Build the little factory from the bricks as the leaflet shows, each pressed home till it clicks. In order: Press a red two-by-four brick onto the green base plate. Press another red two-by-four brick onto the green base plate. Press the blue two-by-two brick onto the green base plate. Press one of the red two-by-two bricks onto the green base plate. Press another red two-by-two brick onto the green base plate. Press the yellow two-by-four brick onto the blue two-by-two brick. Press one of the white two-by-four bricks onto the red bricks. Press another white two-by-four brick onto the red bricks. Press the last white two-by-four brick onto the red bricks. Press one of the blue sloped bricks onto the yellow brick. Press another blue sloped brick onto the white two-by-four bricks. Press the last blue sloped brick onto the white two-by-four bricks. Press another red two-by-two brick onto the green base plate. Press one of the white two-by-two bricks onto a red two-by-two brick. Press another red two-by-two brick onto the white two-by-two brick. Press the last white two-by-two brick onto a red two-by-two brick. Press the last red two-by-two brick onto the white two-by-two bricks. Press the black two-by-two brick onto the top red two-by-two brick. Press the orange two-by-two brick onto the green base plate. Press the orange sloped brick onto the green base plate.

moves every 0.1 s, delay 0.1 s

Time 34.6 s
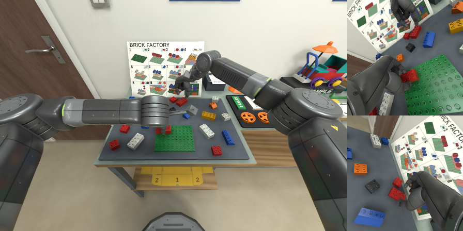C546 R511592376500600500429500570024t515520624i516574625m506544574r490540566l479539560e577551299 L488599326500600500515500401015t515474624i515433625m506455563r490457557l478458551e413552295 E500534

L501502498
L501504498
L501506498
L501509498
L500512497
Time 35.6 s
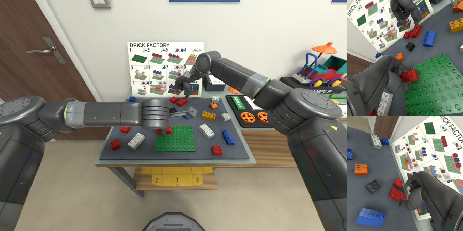C546 R511592376500600500429500570024t515520624i516574625m506544574r490540566l479539560e577551299 L488601326501600501516500401014t515473624i519433625m506455562r490457556l478458551e413554296 E500534

R501508500 L500506497
R502516500500499500500 L500501497t502477493i500522493
R502522500e502509500 L500499498t501492498i500508498e500496500
R501518499 L500499498t500501500i501500500
R500512498 L499498497t500501500i501499500
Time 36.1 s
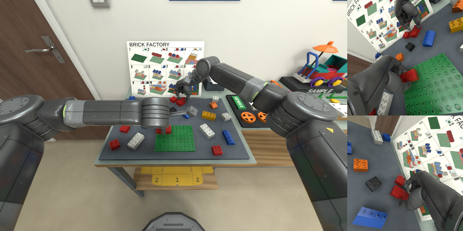C546 R511598376500600500428500569024t515520624i516574625m506544574r490540566l479539560e577553298 L488600325500600500515500401015t515474624i518432625m506455562r490457556l478458551e413553295 E500534

R500507498t500502500i500498500 L499496497t500501500i501499500
R500503499t500508500i500493500 L500492498t500502500i500499500
R500502499t500501500i500499500 L499487500t500504500i501497500
Rt500506499i500495499m500500499r500500499l500500499 L494480506500501500500
Rt500502500i500497500m501500500r499500500 L486476515t500504500i499498500m500501503r500502502l500501502
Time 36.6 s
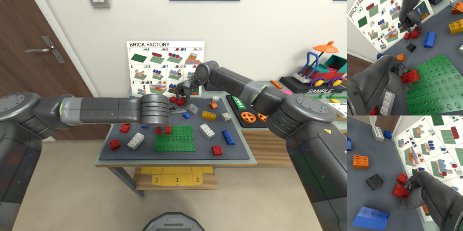C546 R511601376500600500428500569019t515523624i516570625m506544574r490540566l479539560e577555298 L488597325500600500515500401020t515477624i519428626m506455562r490457556l478458551e413551295 E500534

R499498499i499497500m501500500l501500500 L474475530500502500500i497500500m500502507r500501504
R499496499t500501500i500499500 L463479541500503500500t501500501i496501500m500501511r500502510l501502508
R499492499t501507499i501494499m499500498r500501498l500500499 L456485549501503500500t501495500i498502499e471495484
R500487497500501500500t501512497i502489497m499500497r500500497l500500497 L455491550501503500500t500498500i498501500l501501505
R499480489500504500500t501512497l501500497 L455495550501503500500i499500500m500500502
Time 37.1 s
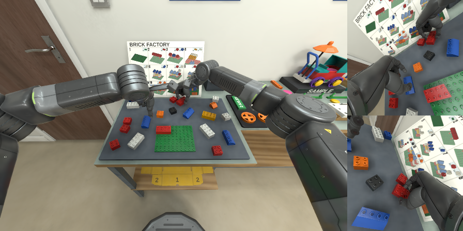C546 R511600376500600500428500569016t515525624i516568625m506544573r490540565l479539559e577555298 L473588343500600499511499401020t515477624i516429625m506457573r490460565l478461559e403547290 E500534

R498477477500510500500t500514497i501487497m500500497r500500497l501501497 L457498548500503500500
R496478461500517500500i501487497m500500497r500500497 L459499546501503500500t500501500
R494482446500524500500t501513497m500500497l500500498e527485489 L461499544501503500500
R492487436500528500500m500500497r500500497l500500498 L461499544501503500500
R491491432500531500500 L460500546501503500500
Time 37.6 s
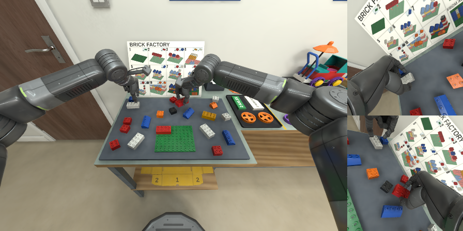C546 R509591359500600500448500585014t515527624i515568625m506544568r490540561l479540555e587547295 L452587366500600499506499400021t515478624i515428626m506457574r490459566l479461559e397549286 E500534

R491496431499532500500m500500497r500501497l500501498 L466501539e509501506
R491498431499532500500 L475503528501502500500
R493500442499526500500m500500497r500501498l500501498 L488504514
R495502458500519500500 L496507505
R497504477499511500500 L501507501
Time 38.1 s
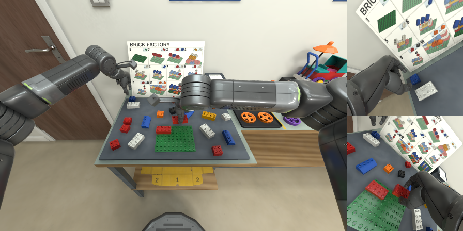C546 R506589329499600501493499600014t515527624i515568625m506544564r490541557l478541552e588542294 L439589380500600500502500400021t515478624i515428626m506457574r490459566l479461559e400550288 E500534

R499508490m500501499r500501499l500501499 L502506499
R500508497 L502504499
R501507499e499500500
Rr500502499e499499500
hold
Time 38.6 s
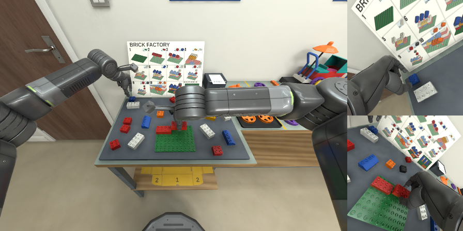C546 R505593326500600500500500600015t515527624i515568625m506545563r490542556l478542551e585542295 L439591381500600500502500400021t515478624i515428626m506457574r490459566l479461559e400551288 E500534

R500500499
hold
hold
R501499499
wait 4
R501499499
R502499499
hold
hold
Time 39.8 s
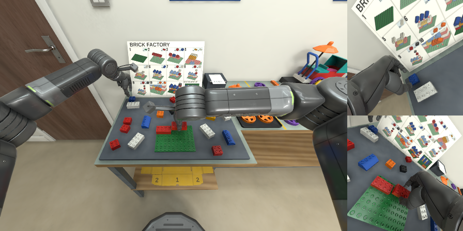C546 R505593325500600500500500600015t515527624i515568625m506545563r490543556l478542551e585542295 L440591381500600500502500400021t515478624i515428626m506457574r490459566l479461559e400551288 E500534

hold
R501504499
R501508498500499500500
R500512498
R499512499
R499511499
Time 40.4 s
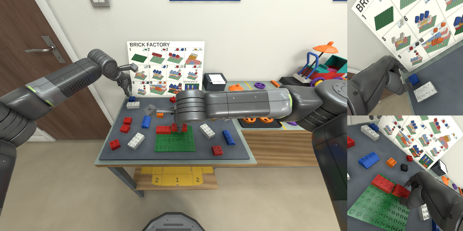C546 R505596325500600500499500600015t515527624i515568625m506545563r490543556l478542551e585544295 L440591381500600500502500400021t515478624i515428626m506457574r490459566l479461559e400551288 E500534

R500508499
hold
hold
hold
hold
hold
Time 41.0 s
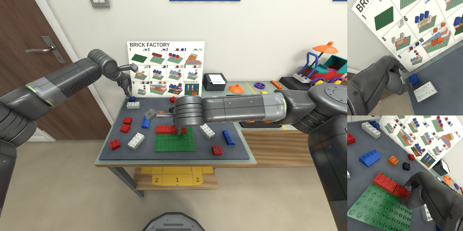C546 R505599325500600500499500600015t515527624i515568625m506545563r490543556l478542551e585546296 L440591381500600500502500400021t515478624i515428626m506457574r490459566l479461559e400551288 E500534

R500501499t502521494i503479493r500499501l501500501
R499500499t503528490i505472489
Rt503529490i505471489
R499500499t503530489i503470488
Rt501530489r499501499l500500499
R502500499t505530488
R503502499t512530489i503472489
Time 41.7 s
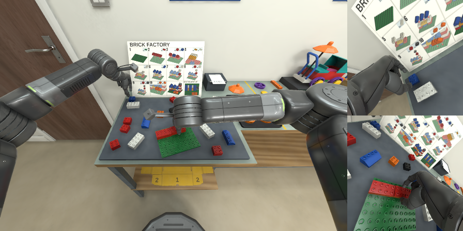C546 R504599325500600500499500600013t509527624i517566625m506545563r490543556l478542551e584546296 L440591381500600500502500400021t515478624i515428626m506457574r490459566l479461559e400551288 E500534

R503503499
R502506499t514531489i505473490
R501509499
R501512498i501472489
R499514498500500500500t505530489
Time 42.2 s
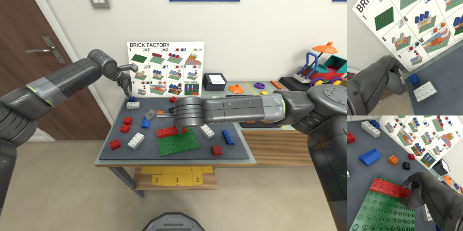C546 R505600326500600500499500600013t513527624i523566625m506545563r490543556l478542551e585547296 L439591381500600500502500400021t515478624i515428626m506457574r490459566l479461559e400551289 E500534

R498513498
hold
hold
hold
R499504498t505525492i495477491
R499497498t504522493i494480493e499494500
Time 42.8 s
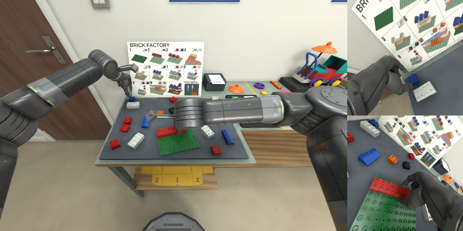C546 R505601326499600501500499600013t512527624i524566625m506545563r490543556l478542551e585548297 L439591381500600500502500400021t515478624i515428626m506457574r490459566l479461559e400552289 E500534

R500492498t505519495i496482494
R502489498t507513497i499487496m500501499
R501484498t506514497
R501484498t503514496
R500486499t501515496
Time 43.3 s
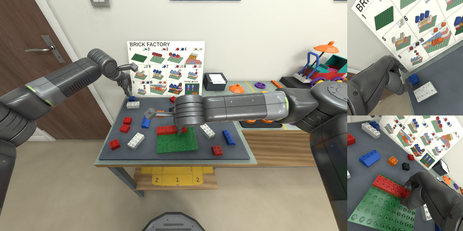C546 R505597325500600500499500600016t513526624i516567625m506546562r490543556l478542551e585544295 L440591380500600500502500400021t515478624i515428626m506457574r490459566l479461559e400551288 E500534

R500490500t500515496m500499501
R500494500
Rt500514496i502486496
hold
R501499499t500514496
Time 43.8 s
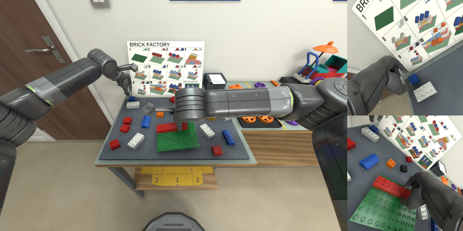C546 R505593325500600500499500600015t512526624i516567625m506545563r490543556l478542551e585542295 L440591381500600500502500400021t515478624i515428626m506457574r490459566l479461559e400551288 E500534

hold
hold
hold
Rt501513497
hold
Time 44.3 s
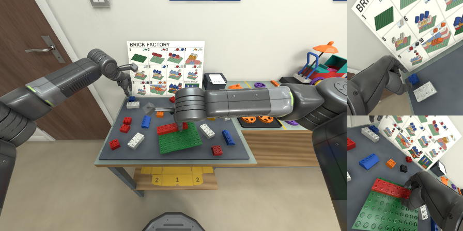C546 R505593325500600500499500600015t509526623i516567625m506545563r490543556l478542551e585542295 L440591381500600500502500400021t515478624i515428626m506457574r490459566l479461559e400551288 E500534

hold
hold
hold
hold
R500500499500506500500
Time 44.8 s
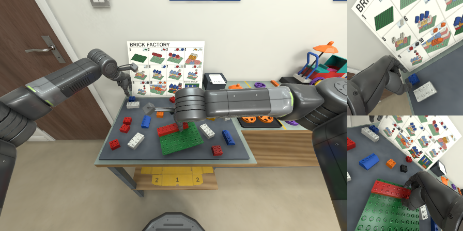C546 R505594325500600500499500600014t507526623i517567625m506545563r490543556l478542551e585542295 L440591381500600500502500400021t515478624i515428626m506457574r490459566l479461559e400551288 E500534

R499502500500511500500
R498504500500514500500
R498506500500514500500
R499507500500512500500
R500507500500509500500
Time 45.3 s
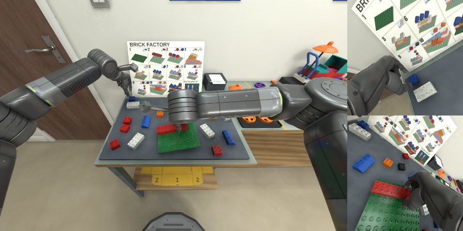C546 R504595325500600500515500599014t507526623i517567625m506545563r490543556l478542551e580543297 L440591381500600500502500400021t515478624i515428626m506457574r490459566l479461559e400551288 E500534

R500507500
R501507499
R501506499
R501505499e499500500
R501503499
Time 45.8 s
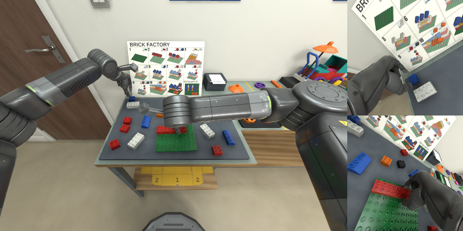C546 R504599326500600500523500597014t506526623i517567625m506545563r490543556l478542551e578546298 L440591381500600500502500400021t515478624i515428626m506457574r490459566l479461559e400551288 E500534

R501502499
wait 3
R500499499t506521494i502479493r500500501l500500501
Rt505520495i502480494
Rt502507499i501493499r500499500l501500500
Rt500499500i500501500r500500499l500500499
Rt500498500i500502500
R501499499t500498500i500502500
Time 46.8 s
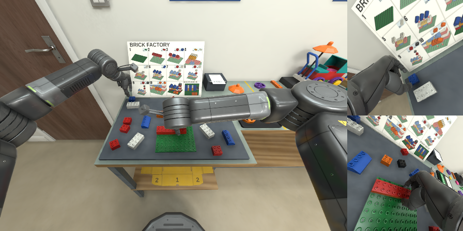C546 R504600326500600500523500597015t506526623i517567625m506545563r490543556l478542551e577545298 L440591381500600500502500400021t515478624i515428626m506457574r490459566l479461559e400551288 E500534

Rt500498500i500502500
Rt500497500i500504500
hold
Rt503497500m500499503r500499502l501500501
Rt506498501i499501500m500499507r500498506l501498505
Rt507498501m500498507r500499505l501498504
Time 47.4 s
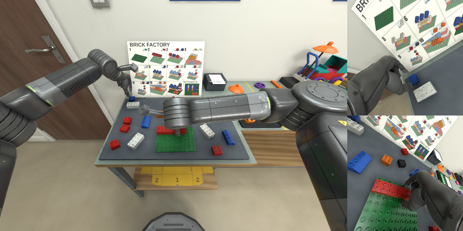C546 R504600326500600500523500597022t506521623i517572625m506544563r490543556l478542551e577545298 L440591381500600500502500400021t515478624i515428626m506457574r490459566l479461559e400551288 E500534

R501498499t506499501i499501500m500500506r500499503l501498505
R501495499i499501500m500500505r500498504l500500503
R500487499l500500503
R500480499
R501484499r500500502l501500502
